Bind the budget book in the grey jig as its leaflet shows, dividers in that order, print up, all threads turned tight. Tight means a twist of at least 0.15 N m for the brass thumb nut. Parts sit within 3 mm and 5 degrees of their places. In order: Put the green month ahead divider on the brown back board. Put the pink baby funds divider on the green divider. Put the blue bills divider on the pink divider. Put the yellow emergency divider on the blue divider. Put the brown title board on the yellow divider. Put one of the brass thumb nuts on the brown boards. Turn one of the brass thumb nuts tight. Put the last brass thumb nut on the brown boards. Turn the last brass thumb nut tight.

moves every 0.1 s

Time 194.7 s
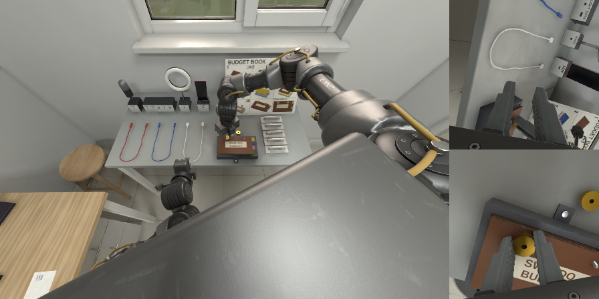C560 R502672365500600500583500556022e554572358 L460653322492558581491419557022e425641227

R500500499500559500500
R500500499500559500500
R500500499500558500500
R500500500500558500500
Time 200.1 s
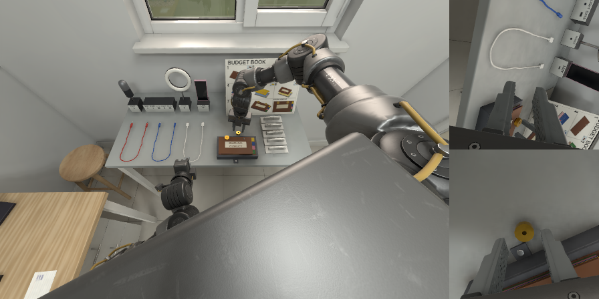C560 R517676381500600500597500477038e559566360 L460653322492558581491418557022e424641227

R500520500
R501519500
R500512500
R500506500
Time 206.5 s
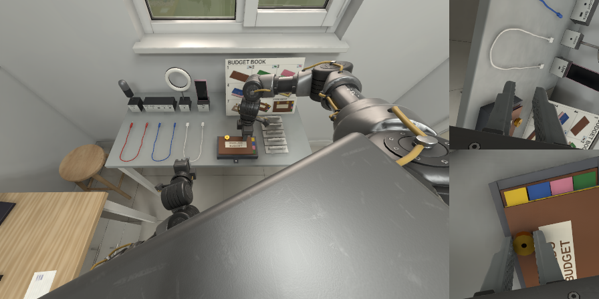C560 R524671365500600500491500400022e578579354 L460653322492558581491418557022e425641227

R500501499500569500500e500499500
R500501499500569500500e498498501
R500501499500565500500
R500501499500544500500
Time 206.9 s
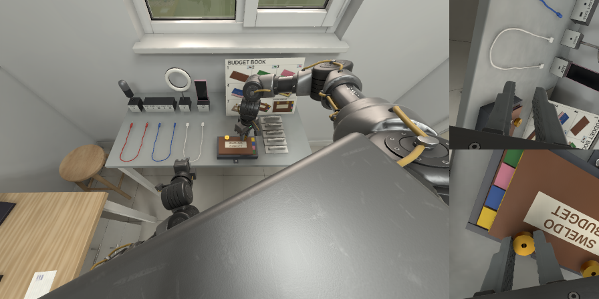C560 R524671365500600500417500444022e578578354 L460653322492558581491418557022e424641227

R500501499500521500500
hold
hold
hold
R500501500500499500510
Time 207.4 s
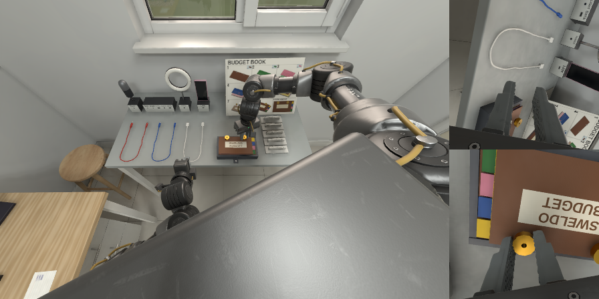C560 R524671365500600500408500460022e579579354 L460653322492558581491418557022e424641227

R500501500500499500509
hold
hold
hold
hold
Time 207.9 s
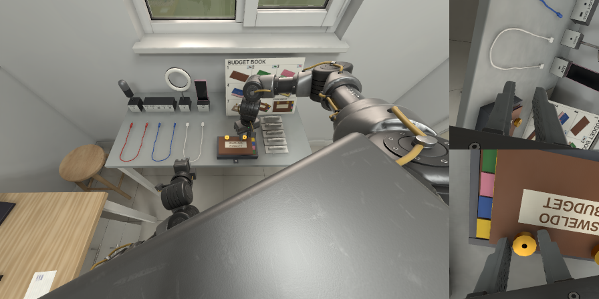C560 R524671365500600500408500460031e579579353 L460653322492558581491419557022e424641227

R500499499500487500500
R500500499500465500500
R500500500500446500500e496491504
R499500500500437500500
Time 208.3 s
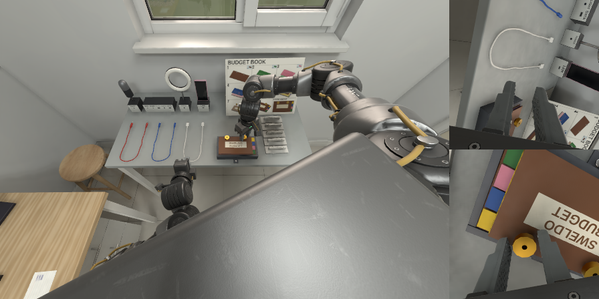C560 R524672365500600500429500429031e578578354 L460653322492558581491418557022e424641227

R499499500500436500500
R500500500500435500500
R501500500500435500500
R500500500500435500500e496489504
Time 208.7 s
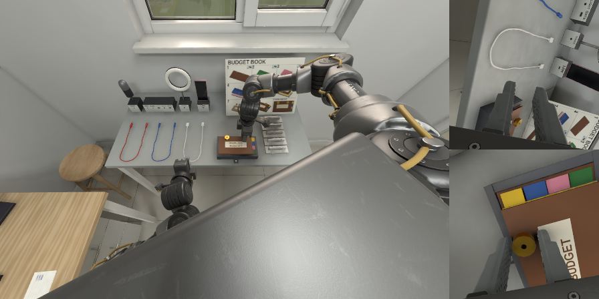C560 R524671365500600500505500400031e577574355 L460653322492558581491418557022e425641227

R499500500500435500500
R500500500500435500500
R500500500500435500500
R500500500500435500500e496489503
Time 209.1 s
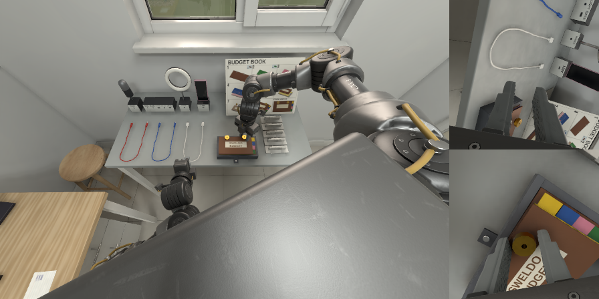C560 R524671365500600500579500438031e576571357 L460653322492558581491418557022e425641227

R500500500500435500500
R500500500500435500500
R500500500500435500500
R500500500500435500500e495489503
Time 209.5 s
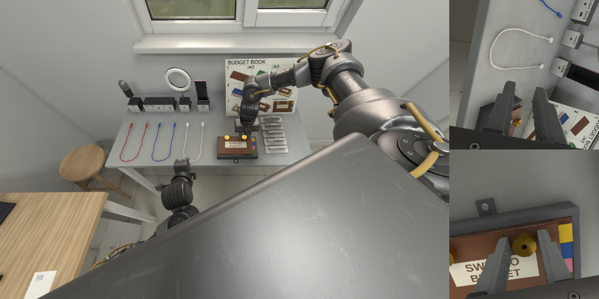C560 R524672365500600500600500507031e574567358 L460653322492558581491418557022e424641227

R500500500500435500500
R500500499500435500500
R500500499500435500500
R500500500500435500500
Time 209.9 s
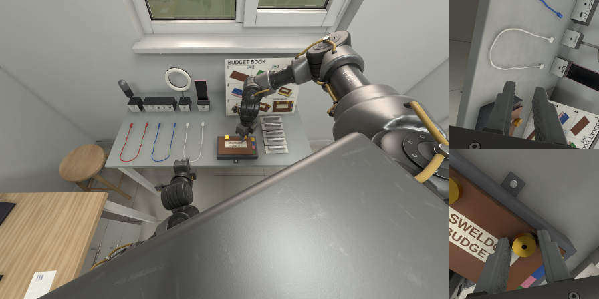C560 R524672365500600500560500580031e571564359 L460653322492558581491419557022e424641227

R500500500500436500500e497497501
R500500500499436500500
R500500500499435500500e500500500
R500500501500434500500
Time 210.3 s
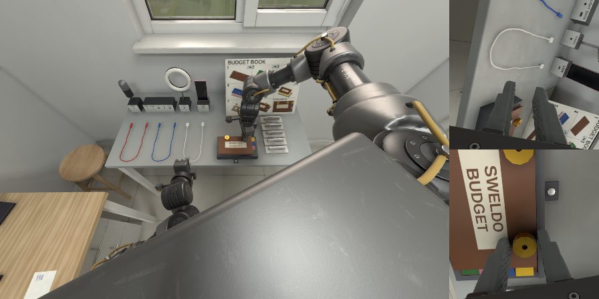C560 R524672365500600500481500598031e570562359 L460653322492558581491419557022e424641227

R500500500500435500500
R500500500500435500500
R500500499500448500500
R500500500500470500500
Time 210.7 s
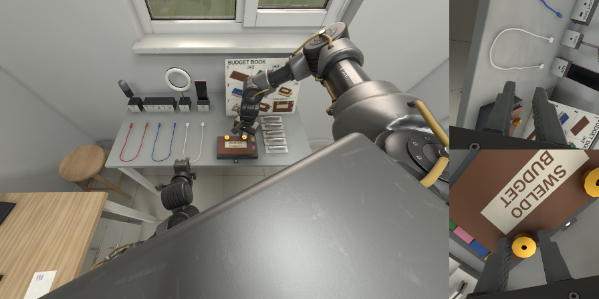C560 R524672365500600500411500545031e568560360 L460653322492558581491418557022e424641227

hold
hold
hold
R500500500500501500469
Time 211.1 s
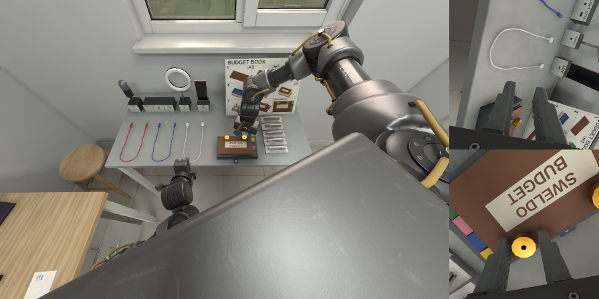C560 R524672365500600500407500536031e568559360 L460653322492558581491418557022e424641227

hold
hold
hold
hold
hold
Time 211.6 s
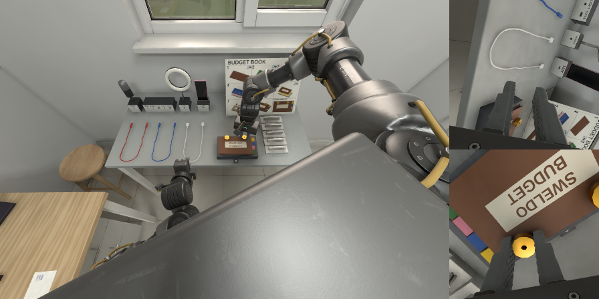C560 R524672365500600500407500537022e568559360 L460653322492558581491418557022e424641227

R500500500500504500500
R500500500500523500500
R500500500500545500500
R500500499500560500500
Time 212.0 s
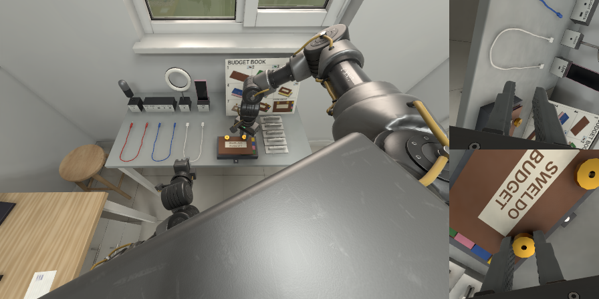C560 R524672365500600500426500568022e569561359 L460653322492558581491419557022e424641227

R500500499500565500500
R500500500500565500500e506508498
R500500500500566500500
R500500500500565500500
